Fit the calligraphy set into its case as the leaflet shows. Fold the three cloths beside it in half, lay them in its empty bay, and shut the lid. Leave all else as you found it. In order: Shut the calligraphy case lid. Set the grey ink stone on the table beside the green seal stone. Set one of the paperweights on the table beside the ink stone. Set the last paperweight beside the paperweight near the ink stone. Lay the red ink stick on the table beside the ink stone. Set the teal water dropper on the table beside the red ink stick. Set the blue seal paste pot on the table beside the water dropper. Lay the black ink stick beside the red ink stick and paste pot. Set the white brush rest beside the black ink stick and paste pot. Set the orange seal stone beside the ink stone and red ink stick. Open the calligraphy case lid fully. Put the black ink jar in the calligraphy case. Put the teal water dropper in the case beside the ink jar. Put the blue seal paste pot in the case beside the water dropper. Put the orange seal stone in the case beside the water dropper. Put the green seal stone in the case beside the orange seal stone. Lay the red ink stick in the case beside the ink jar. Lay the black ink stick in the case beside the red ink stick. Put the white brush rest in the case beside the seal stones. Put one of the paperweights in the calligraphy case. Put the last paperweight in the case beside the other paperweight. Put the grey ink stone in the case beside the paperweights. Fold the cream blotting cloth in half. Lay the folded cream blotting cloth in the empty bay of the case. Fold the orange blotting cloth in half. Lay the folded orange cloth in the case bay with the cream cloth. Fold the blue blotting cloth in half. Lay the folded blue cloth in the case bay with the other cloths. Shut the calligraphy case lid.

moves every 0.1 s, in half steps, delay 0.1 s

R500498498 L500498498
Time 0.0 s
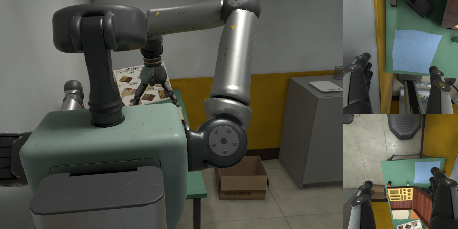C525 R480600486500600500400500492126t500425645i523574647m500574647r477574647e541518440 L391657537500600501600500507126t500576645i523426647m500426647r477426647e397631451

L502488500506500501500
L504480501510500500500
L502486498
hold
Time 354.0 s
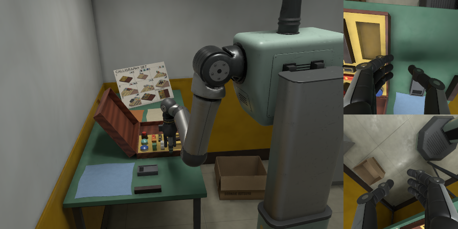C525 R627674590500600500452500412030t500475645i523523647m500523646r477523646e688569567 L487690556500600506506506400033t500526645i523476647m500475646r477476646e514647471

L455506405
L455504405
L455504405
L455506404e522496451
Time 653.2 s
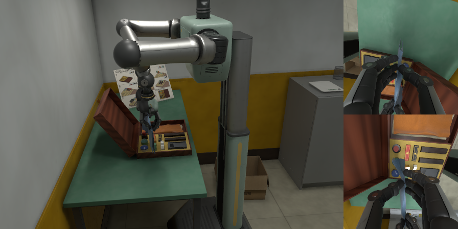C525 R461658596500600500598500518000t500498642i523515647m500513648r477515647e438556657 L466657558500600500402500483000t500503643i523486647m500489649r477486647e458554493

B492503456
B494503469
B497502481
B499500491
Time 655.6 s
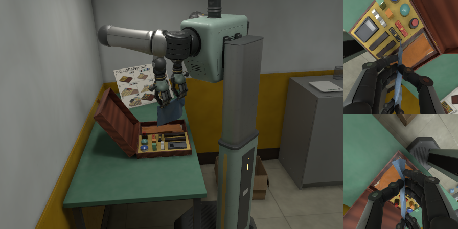C525 R505658653500600500576500435000t500499641i523515647m500514648r477515647e539556710 L480657625500600500424500566000t500503643i523486647m500489650r477486647e424554591

hold
hold
hold
hold
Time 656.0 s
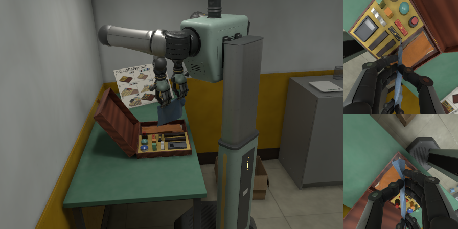C525 R506658654500600500575500434000t500499641i523515647m500514648r477515647e540556710 L480657626500600500425500566000t500503643i523486647m500489650r477486647e424554591

hold
hold
hold
hold
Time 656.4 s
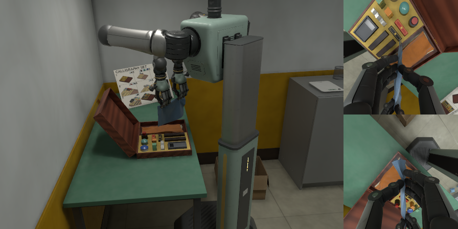C525 R506658654500600500575500434000t500499641i523515647m500514648r477515647e540556710 L480657626500600500425500566000t500503643i523486647m500489650r477486647e424554591

hold
hold
hold
hold
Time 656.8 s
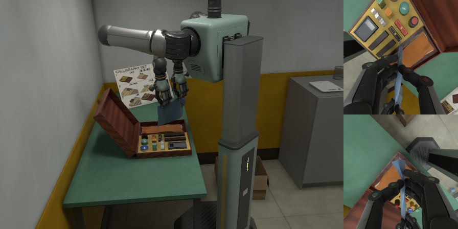C525 R506658654500600500575500434000t500499641i523515647m500514648r477515647e540556710 L480657626500600500425500566000t500503643i523486647m500489650r477486647e424554591

hold
hold
hold
hold
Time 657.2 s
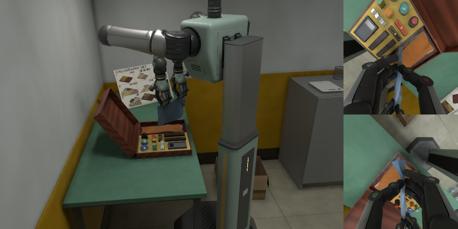C525 R506658654500600500575500434000t500499641i523515647m500514648r477515647e540556710 L480657626500600500425500566000t500503643i523486647m500489650r477486647e424554591

hold
R502498502500506500500 L499500506500506500500
R501498506500512500500 L494500511500512500500
R500498512500514500500 L489500518500512500500
R499500516500514500500 L486500526500514500500
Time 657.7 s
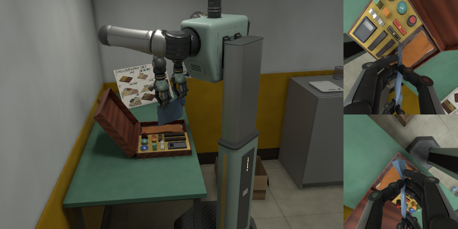C525 R506658655500600500571500430000t500499641i523515647m500514648r477515647e541556710 L479658628500600500429500570000t500503643i523486647m500489650r477486647e424554591

R497500520500518500500 L480500537500518500500
R496502526500522500500 L474502546500522500500
R493504529502524500500 L473504552500526500500
R493504529502528500500 L471504556502528500500
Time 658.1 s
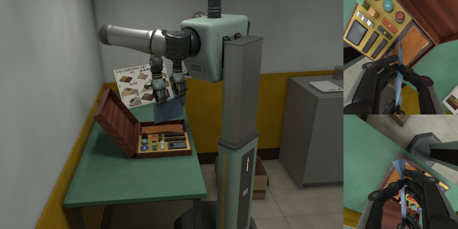C525 R505658659500600500562500422000t500499641i523515647m500514648r477515647e544557712 L474658635500600500438500578000t500503643i523486647m500489650r477486647e425554593

R491506529500528502500 L468506558502528500500
R490508527500526502500 L471508556502526502500e516494527
R488508524500528500500 L473510556500526502500
R488510522500528500500 L473510556500526500500
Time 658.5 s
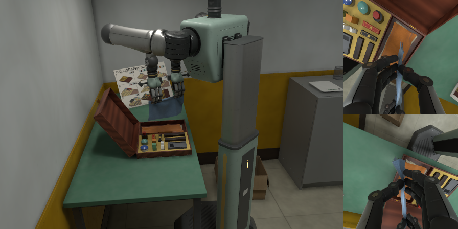C525 R502660666500600500542500409000t500499641i523515647m500514648r477515647e548559714 L467660650500600500458500591000t500503643i523486647m500489650r477486647e429553599

R486516522500526500500 L473516552502526500500
R485522520500526500500 L473522552502528500500
R483528517502526500500 L476530551502526500500
R483534516502524500500 L478534549502524500500
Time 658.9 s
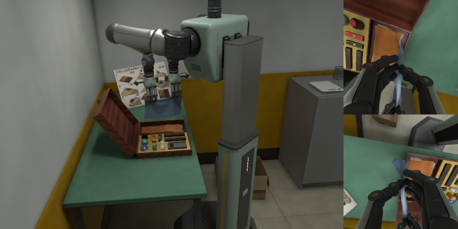C525 R499664671500600500525500403000t500499641i523515647m500514648r477515647e548561714 L461664661500600500475500597000t500503643i523486647m500488650r477486647e432555604

R486536514500520500500 L479534543502522500500
R488532512500518502500 L482532534500518502500
R491522507500514502500e496512497 L490522525502514502500
R495514503500508500500 L496514513502508500500
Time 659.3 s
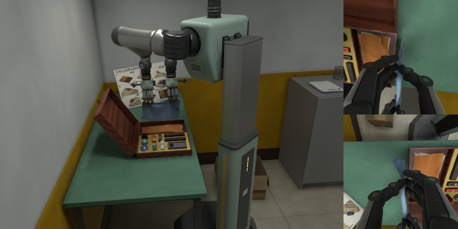C525 R495672675500600500509500400000t500499641i523515647m500514648r477515647e547567713 L456671671500600500491500600000t500503643i523486647m500488650r477486647e437560611

R498506500 L497506506
hold
hold
hold
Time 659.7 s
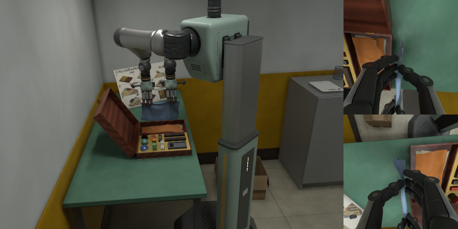C525 R494674675500600500506500400000t500499641i523515647m500514648r477515647e546568713 L455673673500600500494500600000t500503643i523486647m500488650r477486647e438561612

hold
hold
L501498496
hold
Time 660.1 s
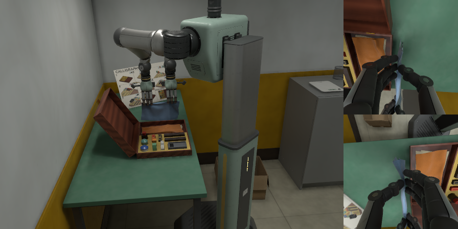C525 R494674675500600500506500400000t500499641i523515647m500514648r477515647e546568713 L456673673500600500494500600000t500503643i523486647m500488650r477486647e438561612

L501498496500502500500
L500498498
hold
hold
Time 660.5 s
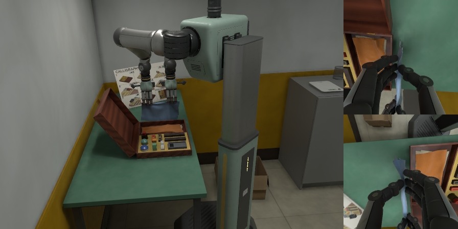C525 R494674675500600500506500400000t500499641i523515647m500514648r477515647e546568713 L455673673500600500495500600000t500503643i523486647m500488650r477486647e438561612

hold
hold
hold
hold
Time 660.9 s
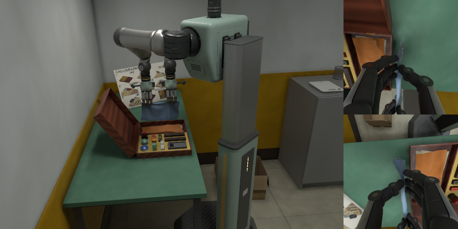C525 R494674675500600500506500400000t500499641i523515647m500514648r477515647e546568713 L455673673500600500495500600000t500503643i523486647m500488650r477486647e438561612

hold
hold
R503506496 L502506498
R505516495 L503516496
R505524493 L503524494
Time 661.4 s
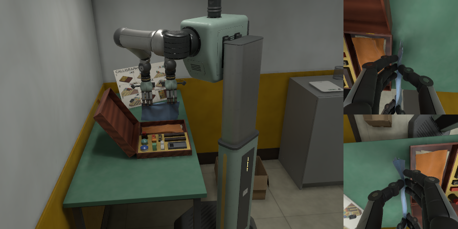C525 R495675675500600500506500400000t500499641i523515647m500514648r477515647e546568713 L456674673500600500495500600000t500503643i523486647m500488650r477486647e438561612

R506528491 L504528490
R506530487 L505530485
R507530483 L503530480
R506528475 L504528474
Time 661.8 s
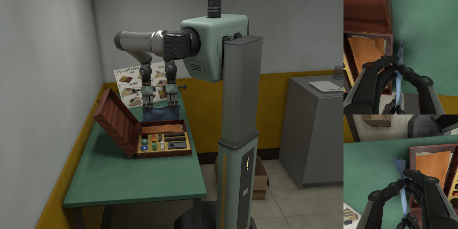C525 R496682673500600500506500400000t500499641i523515647m500514648r477515647e545574712 L456682670500600500495500600000t500503643i523486647m500488650r477486647e438566612

R505526470 L503526470
R503522468 L503522468
R503520466 L504520464
R503516466 L502516466
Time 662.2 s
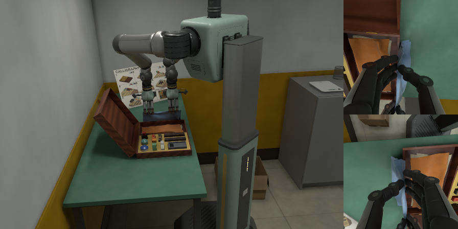C525 R496687667500600500506500400000t500499641i523515647m500514648r477515647e543577710 L457687664500600500495500600000t500503643i523486647m500488650r477486647e437569610

R504516464502502500500 L502516466
R503516466504500501500 L504516464504498501500e479522468
R504514464506500501500 L504514464506500501500e477522466
R504512464508500501500 L502512464506500501500e477516464
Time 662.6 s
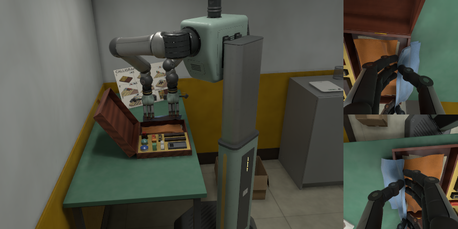C525 R497691660500600502505502400000t500499641i523515647m500514648r477515647e539581706 L458691657500600502494498600000t500503643i523486647m500488650r477486647e433572605

R502512464508500501500 L502510466508500501500e481510469
R503512466508500501500 L502512466508500501500e481504469
R503510466508500499500 L503512466508500499500
R503510466508500499500 L503510466508500499500
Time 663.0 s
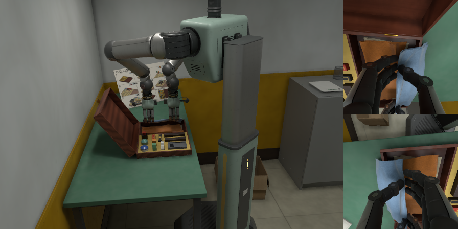C525 R497694652499600508505508400000t500499641i523515647m500514648r477515647e532585700 L458693650499600508495492600000t500503643i523486647m500488650r477486647e428574597

R505510466508500501500e469510467 L502510466508500501500
R506510464506500501500 L504510464506500501500e484518461
R504510462504500501500 L504512462504500501500e483528453
R504512462 L504512464e488524462
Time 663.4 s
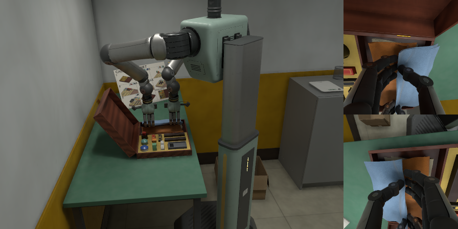C525 R497697645499599513505513401000t500499641i523515647m500514648r477515647e526588693 L458696643499599513495487599000t500503643i523486647m500488650r477486647e424576589

R504512464502500500500 L503510466502500500500
R505510466 L503510466
R505508470 L503510468
R504506476 L502506476
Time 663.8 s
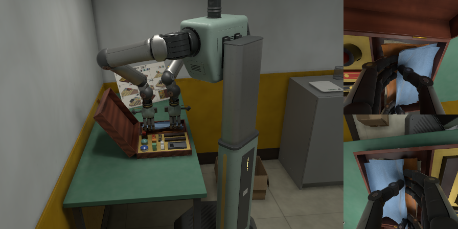C525 R498699637499599514505514401000t500499641i523515647m500514648r477515647e522592686 L458699635499599514495486599000t500503643i523486647m500488650r477486647e422580581

R503504484 L503504484
R504502490
L503500496
hold
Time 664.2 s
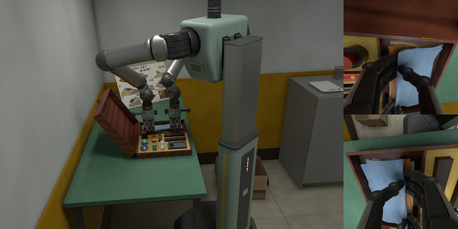C525 R498700634499599514505514401000t500499641i523515647m500514648r477515647e520594683 L459700632499599514495486599000t500503643i523486647m500488650r477486647e421581579

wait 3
L502498500
L502498502
hold
hold
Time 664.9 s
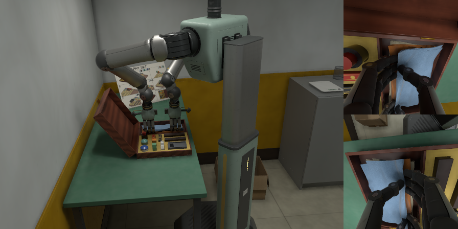C525 R498700634499599514505514401000t500499641i523515647m500514648r477515647e520594683 L458700632499599514495486599000t500503643i523486647m500488650r477486647e421581579

hold
L504500499
R505500497502500500500 L505500497502500500500
R505502495 L503502494
R503502494502500500500 L501502494504500503500e499514484
hold
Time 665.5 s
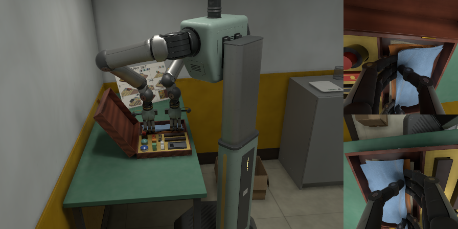C525 R498701634499599515505515401000t500499641i523515647m500514648r477515647e520594682 L459700632500599514495486599000t500503643i523486647m500488650r477486647e421581578

L502498498500500500500
hold
hold
hold
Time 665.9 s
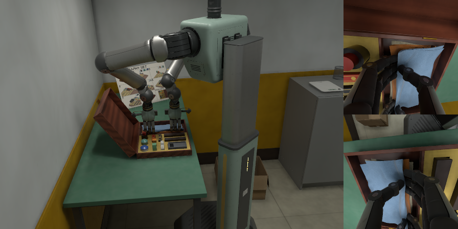C525 R498701633499599515505515401000t500499641i523515647m500514648r477515647e520594682 L459700631499599515495485599000t500503643i523486647m500488650r477486647e421582576

hold
Rt500483504i500499500m500499498r500498500 Lt500512502i500503500m500500496r500503500
Rt500477505i500502500m500503498r500502500 Lt500518502i500499500m500496495r500499500
Rt500471504i500505500m500507498r500505500 Lt500525502i500496500m500493495r500496500
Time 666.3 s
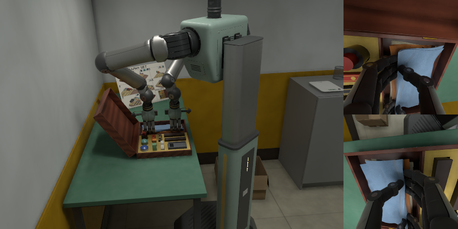C525 R498701633499599515505515401001t500494642i523514647m500513647r477514647e520594682 L459700631499599515495485599000t500505643i523486647m500488648r477487647e421582576

Rt500485502m500507500 Lt500518501i500494500m500491498r500494500
Rt500496500 Lt500507500m500494501
Rt500503500 Lt500499500
Rt500504499
